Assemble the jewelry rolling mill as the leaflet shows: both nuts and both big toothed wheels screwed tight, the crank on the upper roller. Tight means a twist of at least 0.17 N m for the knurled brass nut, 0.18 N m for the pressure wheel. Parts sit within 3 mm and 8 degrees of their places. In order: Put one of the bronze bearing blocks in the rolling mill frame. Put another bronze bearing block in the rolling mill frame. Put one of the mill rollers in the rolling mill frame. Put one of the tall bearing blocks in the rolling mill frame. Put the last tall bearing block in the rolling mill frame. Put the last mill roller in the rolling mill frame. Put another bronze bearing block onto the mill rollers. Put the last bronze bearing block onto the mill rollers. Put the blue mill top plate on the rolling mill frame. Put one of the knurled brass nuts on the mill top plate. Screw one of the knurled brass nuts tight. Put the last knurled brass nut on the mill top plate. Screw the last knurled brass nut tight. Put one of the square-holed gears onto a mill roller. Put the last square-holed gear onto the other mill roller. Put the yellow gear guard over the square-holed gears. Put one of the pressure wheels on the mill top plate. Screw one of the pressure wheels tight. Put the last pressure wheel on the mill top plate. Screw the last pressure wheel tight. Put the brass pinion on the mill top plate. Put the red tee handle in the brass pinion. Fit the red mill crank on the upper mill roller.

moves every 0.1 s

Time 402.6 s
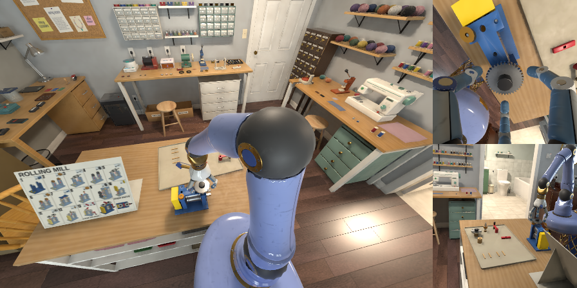C545 R485651331501600500561500579087t500448647i544526647m455526647e522534282

R500500500500450500500
R500500500500450500500
R500500500500462500500
R500500500500481500500
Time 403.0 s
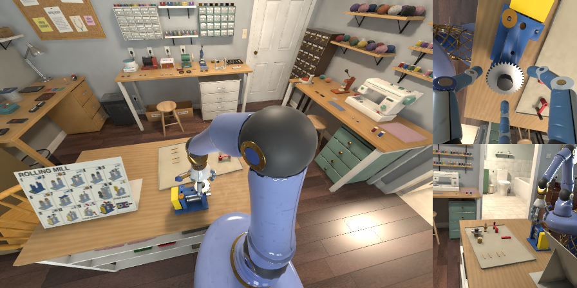C545 R485651331500600500496500600087t500448647i544526647m455526647e522534283

hold
hold
R500507500
R500514500
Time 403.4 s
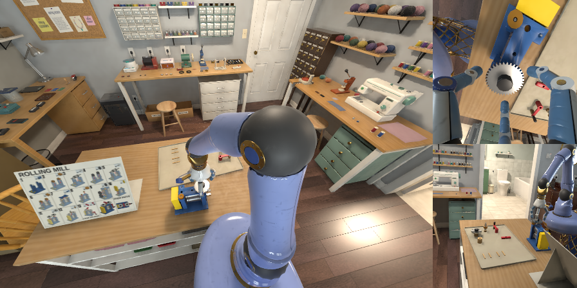C545 R485652331500600500492500600087t500448647i544526647m455526647e522534284

R500511500
hold
hold
hold
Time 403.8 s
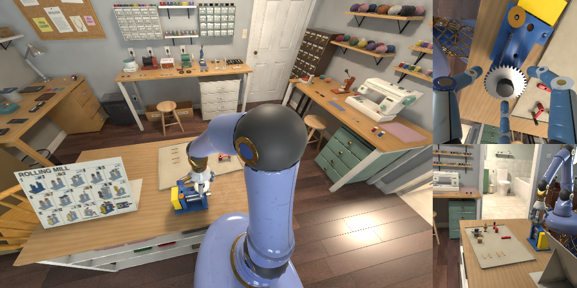C545 R485655331500600500492500600087t500448647i544526647m455526647e521535286

Rt500503500i498499500m503499500
Rt500508500i493496500m507496500
Rt500512500i490494500m510494500
Rt500512500i490494500m510494500
Rt500512500i489494500m510494500
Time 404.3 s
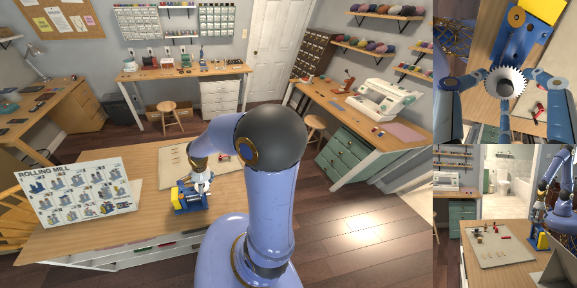C545 R485655331500600500492500600071t500457647i538522647m462522647e521535286

Rt500502500i493496500
Rt500504499i495497499m505497499
Rt500508497i490494497m509494497
Rt500512497i487492496m513492496
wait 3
R500500500500504500500
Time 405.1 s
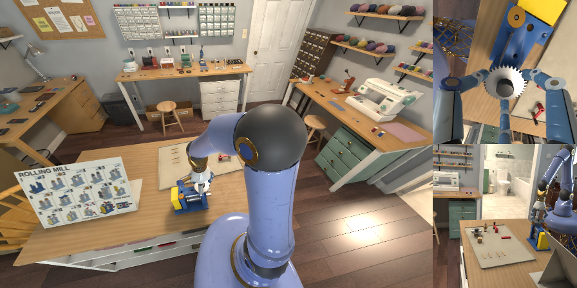C545 R485655331500600500492500600064t500460647i535520647m465520647e521535286

R500500500500522500500
R500499500500542500500
R500500500500551500500
R500500500500553500500
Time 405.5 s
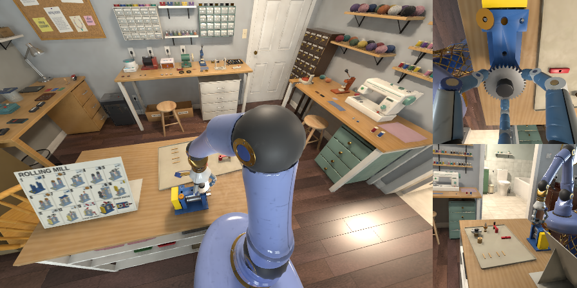C545 R485655331500600500543500590064t500460647i535520647m465520647e520535285

R500499500500553500500
R500500500500553500500
R500500500500553500500
R500500500500553500500i486495496
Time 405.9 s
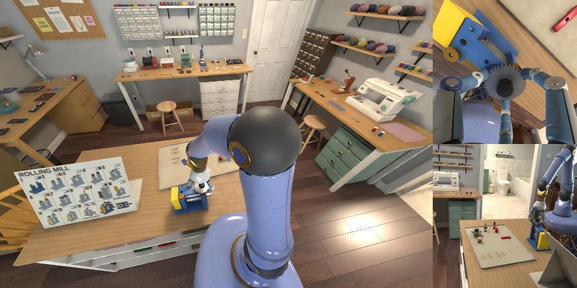C545 R485655331501600500591499542064t500460647i536518647m466522647e518535284

R500500500500554500500i485497496m510488496
R501500500500551500500i483500496
R501500500500532500500i482503497m509485497
R500499500500512500500
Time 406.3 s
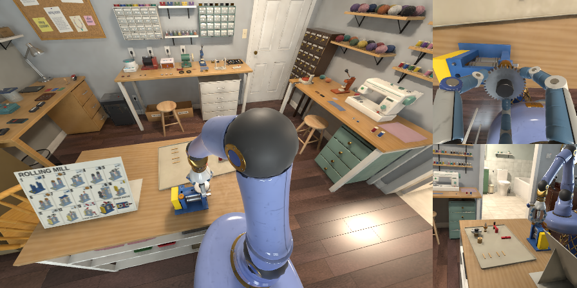C545 R485655331501600500596499471064t500460647i536515646m467523646e517535283

hold
Ri482503496m510486496
Rt500508499i488498498m509491498
Rt500503499i495501499m503497499
Rt500499500i501500500m500501500
R501500500t500499500i501501500m499501500
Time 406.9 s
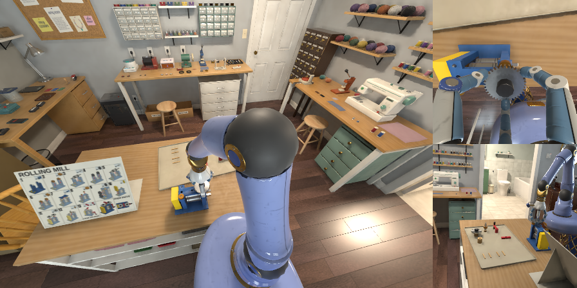C545 R485655331501600500594499467066t500459647i538516646m465522647e517535283

Rt500498500i501501500m498501500
Rt500498500i502502500m498501500
Rt500495500i504504500m495502500
Rt500492500i506507500m493503500
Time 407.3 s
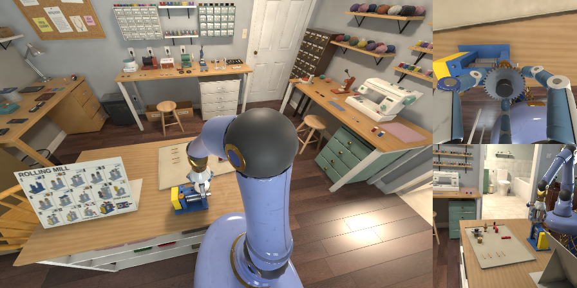C545 R485655331501600500594499466074t500455647i541519646m462524647e517535283

Ri504506500m494502500
Rt500496500i502505500
Rt500499500
hold
R500499500
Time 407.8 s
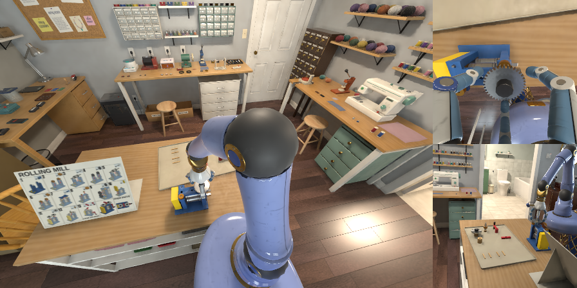C545 R485655331501600500594499466084t500450647i543524646m457525647e517535283

R500492500
R500485500
R500482500500499500500
R499484501
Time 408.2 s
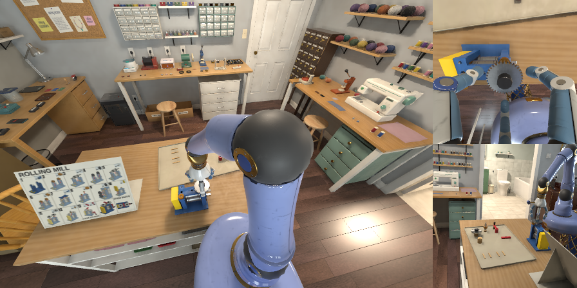C545 R485649331501600500594500467084t500450647i543524646m457525647e520534281

R499490501
hold
hold
hold
R502494511501499500500t500505500i495498500m505497500
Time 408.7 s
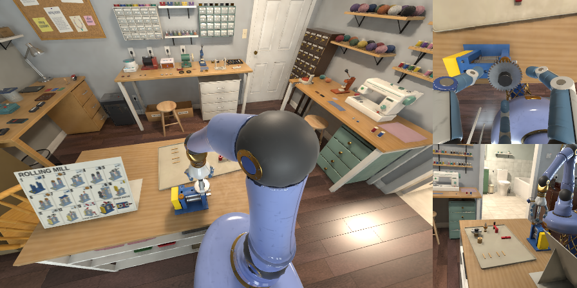C545 R485647332501600500594499467084t500450647i543524646m457525647e521534279

R503489525t500511500i490495500m510494500
R505492542502497501500t500512500i489494500m510494500
R506497554504495501500t500512500i490494500m510494500
R508501561507493500500t500513500i490494500m510494500
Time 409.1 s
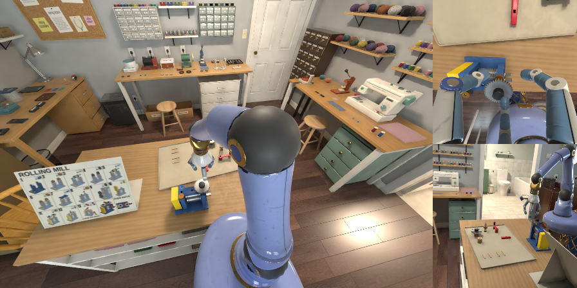C545 R487644348500600503596501471061t500462647i533519647m467519647e518536286

R508504563508492500500t500504499i497498499m504498499
R508507563509491500500t500511497i487492496m513492496
R508509563509490500500t500503500i497499500m503498500
R508510563510489500500i498499501m503498501
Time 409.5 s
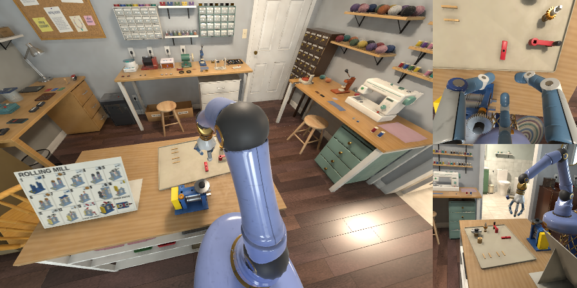C545 R490647375499599513599503484037t500473645i523513645m477513645e513543301

R508511563511489499500t500503499i496498499m504498499
R507513562511490499500t500514495i484491493m517490493
R507515561510490499500t500500501i500500501m499501501
R507517562510491498500t500496502
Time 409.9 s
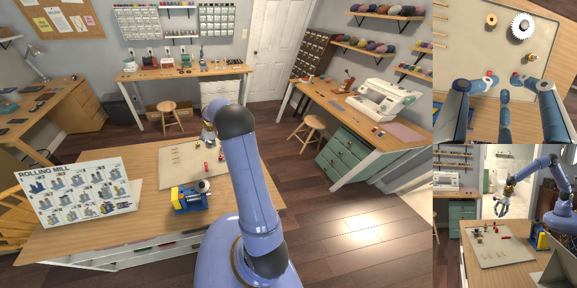C545 R493653403497597526600503500020t500480644i515509642m486508643e512554317

R507520561509492498500m490506504
R506523558508492499500
R506526554507493499500
R504526541506496499500t500499500
